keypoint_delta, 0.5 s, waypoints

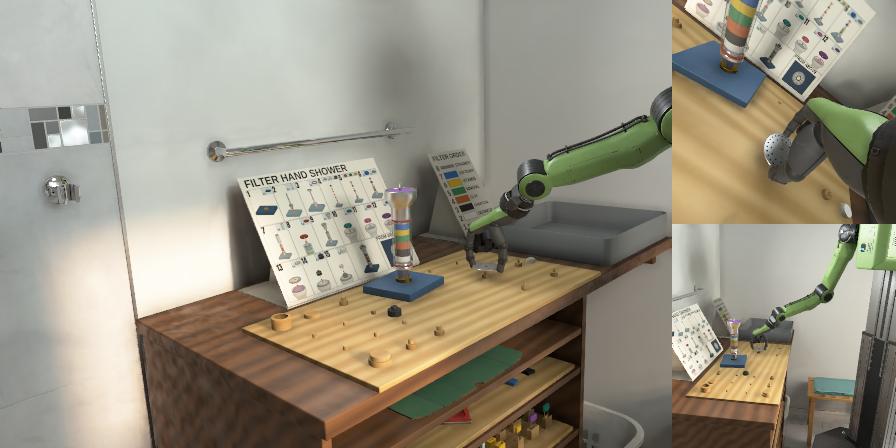R 312 385 1286, 0 100 0, -71 -1 71, 35, tips 15 12 124, 15 79 126, 7 43 68, -10 41 61. Base. Camera 427, -1 21 98, 100 6 0

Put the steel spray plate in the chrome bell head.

R471385499486499505515500490t500512499i501489499m500500497r500501496 B500500500
